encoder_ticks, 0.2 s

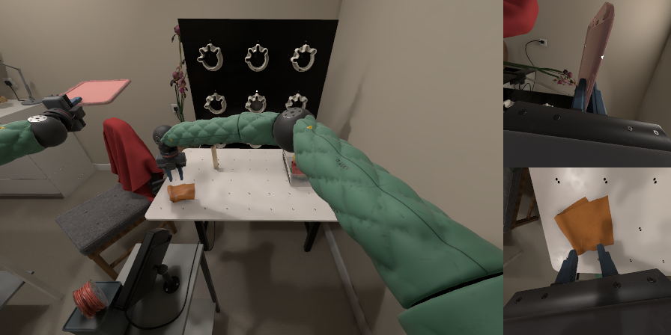R joints 93 -12 -106 63 -78 74 58, 774 375 111, -1 4 -100, 26 -96 -4, 35. L joints 111 88 -111 113 -11 -40 9, 806 668 437, 96 26 11, -11 -2 99, 6. Torso joints 650. Base. Head 2 36. Camera 150 13 644, 80 2 -60, 4 -100 1
3109,1914,839,2768,1155,2889,2706,35,3311,3047,782,3330,1925,1589,2154,6,650,0,0,2048,2071,2459

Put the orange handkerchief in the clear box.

3091,1872,838,2714,1149,2891,2640,35,3311,3047,782,3331,1922,1588,2156,5,650,0,0,2048,2070,2457
